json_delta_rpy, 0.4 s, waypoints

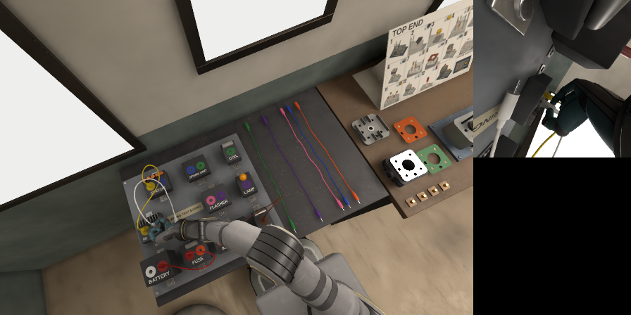R 518 383 64, 86 39 -33, -41 91 3, 0, tips 14 30 90, 15 48 92, 6 38 53. Base. Camera 282 130 901, 35 -11 -93, -45 -89 -6

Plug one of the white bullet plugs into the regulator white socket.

{"arm": {"position": {"x": -0.6, "y": -2.1, "z": -15.7}, "rotation": {"roll": -0.5, "pitch": 0.2, "yaw": -0.1}, "thumb": {"thumb_x": 5.2, "thumb_y": 22.8, "thumb_z": -17.0}, "index": {"index_x": 6.0, "index_y": -23.0, "index_z": -20.0}, "middle": {"middle_x": 0.0, "middle_y": -0.6, "middle_z": 0.5}}, "base": {"forward": 0.0, "left": -0.2, "turn_left": 0.0}}
